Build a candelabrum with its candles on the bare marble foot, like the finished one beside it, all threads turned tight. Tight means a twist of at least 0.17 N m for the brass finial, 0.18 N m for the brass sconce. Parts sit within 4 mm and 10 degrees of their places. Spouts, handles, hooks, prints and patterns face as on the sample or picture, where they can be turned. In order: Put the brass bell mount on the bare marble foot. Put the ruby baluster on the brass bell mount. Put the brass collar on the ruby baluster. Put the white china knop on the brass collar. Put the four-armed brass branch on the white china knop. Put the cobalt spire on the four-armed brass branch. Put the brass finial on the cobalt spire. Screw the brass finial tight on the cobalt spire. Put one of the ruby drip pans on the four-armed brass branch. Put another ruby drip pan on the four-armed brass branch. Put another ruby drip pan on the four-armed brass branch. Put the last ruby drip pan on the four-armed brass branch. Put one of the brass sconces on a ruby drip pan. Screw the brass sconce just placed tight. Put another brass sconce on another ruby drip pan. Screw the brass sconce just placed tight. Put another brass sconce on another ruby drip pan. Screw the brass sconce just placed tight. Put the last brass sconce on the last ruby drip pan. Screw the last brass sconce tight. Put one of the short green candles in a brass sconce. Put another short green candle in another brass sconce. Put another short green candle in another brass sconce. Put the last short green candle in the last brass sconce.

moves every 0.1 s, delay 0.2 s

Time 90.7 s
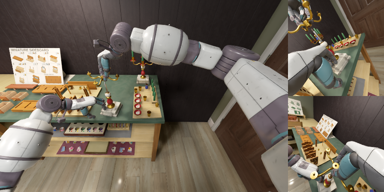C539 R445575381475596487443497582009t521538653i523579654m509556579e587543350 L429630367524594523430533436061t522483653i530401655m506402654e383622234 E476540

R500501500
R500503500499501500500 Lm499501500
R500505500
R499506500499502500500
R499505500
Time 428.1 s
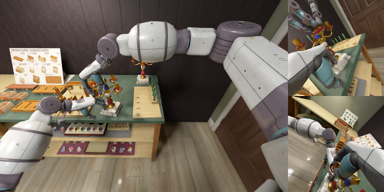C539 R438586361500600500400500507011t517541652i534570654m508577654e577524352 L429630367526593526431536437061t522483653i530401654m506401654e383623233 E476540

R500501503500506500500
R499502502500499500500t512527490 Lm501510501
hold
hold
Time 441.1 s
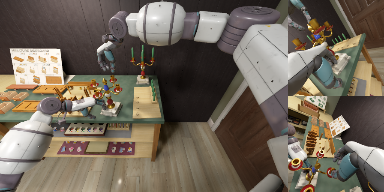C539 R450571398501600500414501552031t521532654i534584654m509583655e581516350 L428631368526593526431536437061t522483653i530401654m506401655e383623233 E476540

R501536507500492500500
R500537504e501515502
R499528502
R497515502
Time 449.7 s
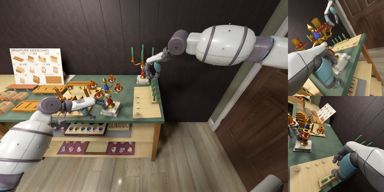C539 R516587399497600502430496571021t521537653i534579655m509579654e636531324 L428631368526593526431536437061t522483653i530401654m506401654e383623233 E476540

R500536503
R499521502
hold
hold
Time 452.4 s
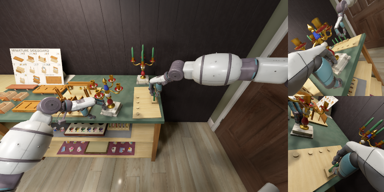C539 R520620400498600502431497573006t521544653i534570655m509570655e636539324 L428631368526593526431536437061t522483653i530401654m506401655e383623233 E476540

Rt501511497i498497498m500497498
Rt501517495i498495497m500495496
Rt501516495
Rm499494497
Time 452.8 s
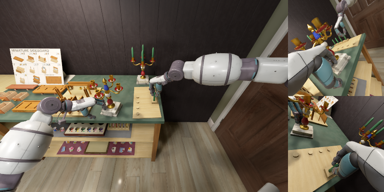C539 R520620400498600502431497573003t522544653i534568655m509568654e636539324 L429631368526593526431536437061t522483653i530401654m506401654e383623233 E476540

R499502502
hold
Rt501511497m500495498
Rt500508497i499496498m500497498
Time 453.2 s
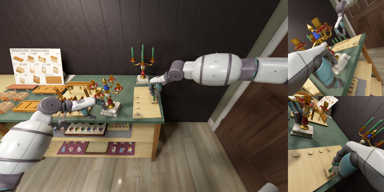C539 R520621400498600502431497573000t522547652i534568654m509567654e636539324 L429631368526593526431536437061t522483653i530401654m506401654e383623233 E476540

hold
hold
R499492502m500496499
R499481502
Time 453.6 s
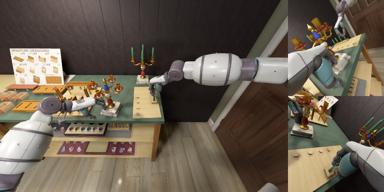C539 R520621400498600502431497573000t522547652i534568654m509568654e636539324 L429631368526593526431536437061t522483653i530401654m506401654e383623233 E476540

R499466502t501509498i499495499
R499457501t500508498
R498448501t500509498m500496498e504484496
R495446501
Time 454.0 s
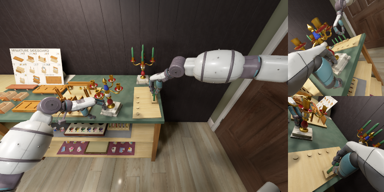C539 R520615400498600502431497573000t522547652i534568654m509568654e637538323 L429631368526593526431536437061t522483653i530401654m506401654e383623233 E476540

R487446500500498499500t501511497i498494498m500495498
R479452499500494499500t501511496
R472462501500488500500t501512496i498493497m500494497
R468472503499483500500t500509497i499494498m500495498e479487516 Lm501509501
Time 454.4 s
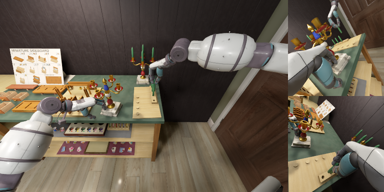C539 R518591400498600502431497572000t522547653i534568655m509568654e637532323 L428631368526593526431536437061t522483653i530401654m505401654e383623233 E476540

R468480504499481500500
R469482504500480500500t500511497i499493498
R470485504500480500500t501512496m499493497
R471486504499480500500t501513495i498492497
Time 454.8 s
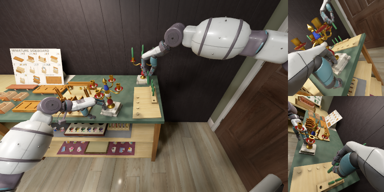C539 R507578400498600502417497556000t522548653i534568655m509568654e629527329 L428631368525593526431536437061t522483653i530401654m506401654e383623233 E476540

R471487504499481500500t501514495m499492497
R471486504500481500500e472495516
R471486504500480500500e470495516
R471485504500480500500
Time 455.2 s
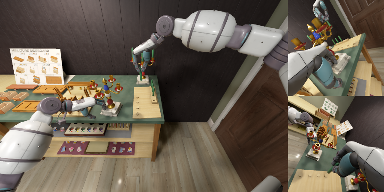C539 R495571400497600501405497531000t522548652i534567655m509567654e618526336 L428631368525593526431536437061t522483653i530401654m506401654e383623233 E476540

R471486504499481500500
R470486504500481500500
R468487504500480500500
R464487504500480500500e452495517
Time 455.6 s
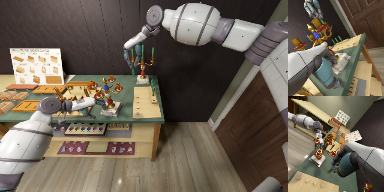C539 R484564401497600500400497504000t522548653i534567655m509566654e605524343 L428631368525593526431536437061t522483653i530401654m506401654e383623233 E476540

R457489505499482499500e445494516
R450492505500484499500e439494514
R447500504500490499500e444498510
R451506504500496500500e453498507
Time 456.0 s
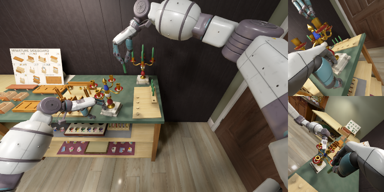C539 R470558402497600499403497477000t522548652i534567655m509566654e586523350 L428631368525593526431536437061t522483653i530401654m506401654e383623233 E476540

R464514503500499500500e468502504
R478517503e481506503
R490512503
R497506503t500509497i498494498m500496498 Lm500509500
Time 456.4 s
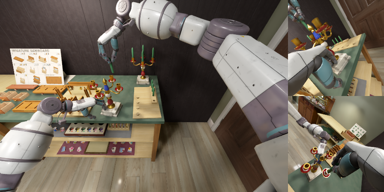C539 R451560402497600498406497467000t522548652i534567655m509566654e566523353 L429632368526593526431536437061t522483653i530401654m506401655e383623233 E476540

hold
hold
hold
R499503502499500501500
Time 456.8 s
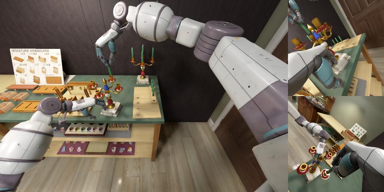C539 R449563402497600499405497467000t522548653i534568655m509566654e564525353 L428632368526593526431536437061t522483653i530401654m506401654e383623233 E476540

R500505503498500503500
R502508504497500505500 Lm501509500
R502509505
R501508504499500502500
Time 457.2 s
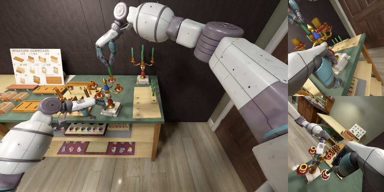C539 R449563402495600498406495468000t522548653i534568655m509566654e565526354 L429632368526593526431536437061t522483653i530401654m506401654e383623233 E476540

R499505502
R499506501 Lm501508501
R499506502
R499507502499500500500
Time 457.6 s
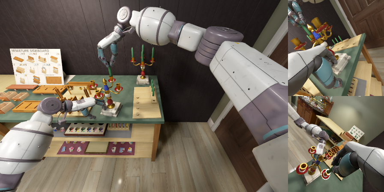C539 R449565403492600496406491468000t522548653i534568655m509566654e567529354 L428632368526593526431536437061t522483653i530401654m506401654e383623233 E476540

R499509502t500510497
R499511502t500512496i498493497m500495497
R499512503t501513496i498492497m500494497
R499513503t501514495
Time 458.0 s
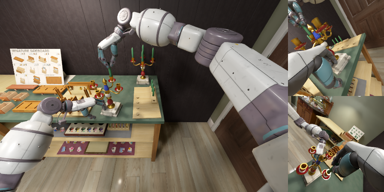C539 R449566403491600496406490468000t522548653i534568655m509566654e567530354 L428632368525593526431536437061t522483653i530401654m506401654e383623234 E476540

R499513503
R499513502
R499513502 Lm500509501
R499513502
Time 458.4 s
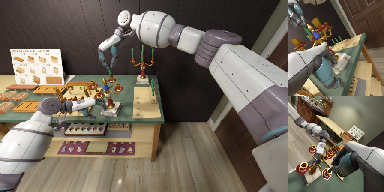C539 R449569403491600496406490468000t523548652i534567655m509566654e567531354 L428632368525593526431536437061t522483653i530401654m506401654e383623234 E476540

R499512503 Lm500510501
hold
hold
hold
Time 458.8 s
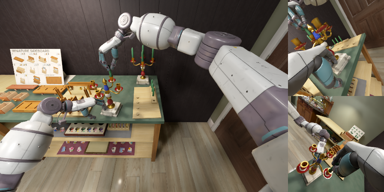C539 R449571403491600496406490468000t523548652i534567655m509566654e567532354 L428632368525593526431536437061t522483653i530401654m505401655e383623234 E476540

R499505502 Lm501510500
R499503502t500513496
Rt500507497i499497498m500499498
R499503502t499497500i500505500m500507500
Rt499490500i500511500m500512500 Lm501509500
R499502502t499488501i500511500m500512501
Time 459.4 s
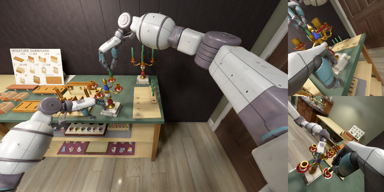C539 R449571403491600496406490468000t523548652i534568655m509567654e567532354 L428631368526593526431536437061t522483653i530401654m506401654e383623233 E476540

Ri500509500m500511501
Rt500496501i499505500
Ri499502500m500502501
Ri499499500m500498500
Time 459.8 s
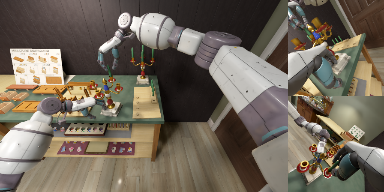C539 R449571403491600496406490468023t522537653i534581655m509581654e567532354 L428632368526593526431536437061t522483653i530401654m506401654e383623233 E476540

Ri500498500
R499501502i500498500
R499495502e499494500
R499489502i500499500e498490500
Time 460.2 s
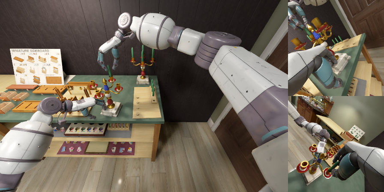C539 R449571403491600496406491468023t522536654i533580655m509580654e567532354 L428632368526593526431536437061t522483653i530401654m506401654e383623233 E476540

R499490502
hold
hold
hold
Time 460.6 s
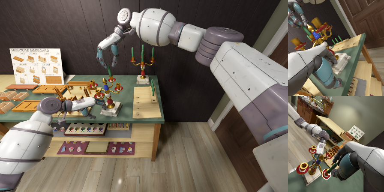C539 R449566403492600496406491468022t522536654i534579655m509580654e567529354 L429631368526593526431536437061t522483653i530401654m506401654e383623233 E476540

Lm500509501
R499500502
R501489503
R506477504
R520472506500501500500e515486496
R535478508500503500500e528487495
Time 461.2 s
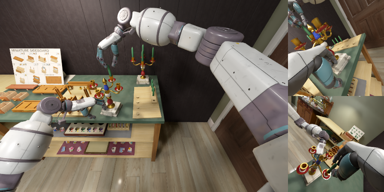C539 R450565403492600496406491468022t522536654i534579655m509580654e567528354 L429631368526593526431536437061t522483653i530401654m506401654e383623233 E476540

R545492510500508500500
R547507510499513499500
R542516509499517499500
R535517508499519499500e547501487
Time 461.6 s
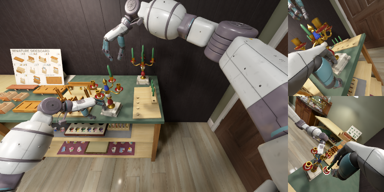C539 R461556405491600497404491472022t522536654i534579655m509580654e577525352 L428632368526593526431536437061t522483653i530401654m506401655e383623234 E476540

R530518507500519499500
R529517506500519498500 Lm501509501
R528517506500519499500
R528518507500519499500
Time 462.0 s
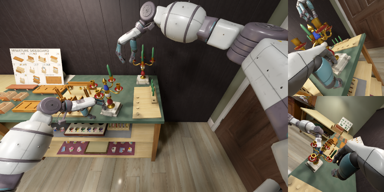C539 R477562407492600498400492497022t522536654i534579655m509580654e596525347 L428631368526593526431537437061t522483653i530401654m505401654e383623233 E476540

R528520506499519499500e531498484 Lm501509500
R528518506499519499500
R528518506500519499500
R528519506500519498500
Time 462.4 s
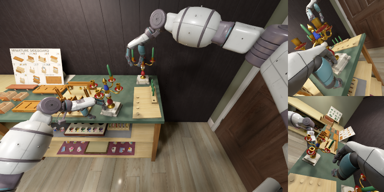C539 R489568409494600500403494524022t522536654i534579655m509580654e609526341 L428631368526593526431536437061t522483653i530401654m506401655e383623233 E476540

R528519506500519498500
R528518507500519499500 Lm500509500
R529520507500519499500e522501485
R530523507500518499500e520501486
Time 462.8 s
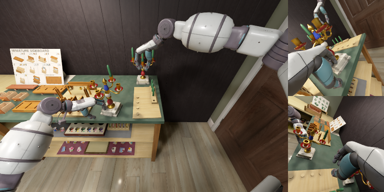C539 R501575411496600501413496549022t522536654i534579655m509580654e620526335 L428631368526593526431536437061t522483653i530401654m506401654e383623233 E476540

R531531508500516498500
R529539509500512499500
R520548508500507499500
R511550507e502513500 Lm501509501
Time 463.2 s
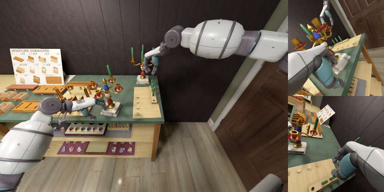C539 R512582413497600502426496567022t522536654i534579655m509580654e628527330 L428631368526593526431536437061t522483653i530401654m506401654e383623233 E476540

R503545504
R501535503
R499520501
R499508502
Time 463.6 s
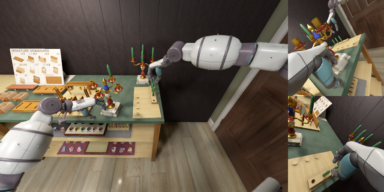C539 R520602415498600502433497574022t522536654i534579655m509580654e630533328 L428631368526593526431536437061t522483653i530401654m506401654e383623233 E476540

hold
hold
R499511500499500500500
R500521499
R500529499
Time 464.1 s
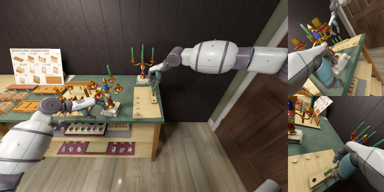C539 R520607415498600503432497574022t522536654i534579655m509580654e630534329 L428631368526593526431536437061t522483653i530401654m506401654e383623233 E476540

R500528501e498505502
R499525501
R499519502
R499512502
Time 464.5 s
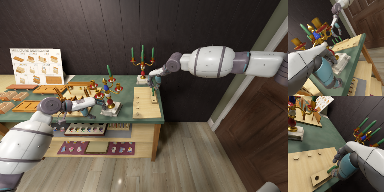C539 R520616414498600502432497574022t522536654i534579655m509580654e630537329 L428631368526593526431536437061t522483653i530401654m506401654e383623233 E476540

Lm500510500
hold
Rt500503500i500498500m500499500
Rt500506500i500495500m500495500
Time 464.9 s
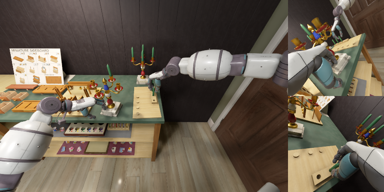C539 R520620414498600502432497574022t522536654i534579655m509580654e629538330 L428631368526593526431536437061t522483653i530401654m506401654e383623233 E476540

Ri500495500
Rt500506500i500495500m500495500
Rt500505500i500495500m500495500
Rt500505500i500495500m500495500
Ri500494500m500495500
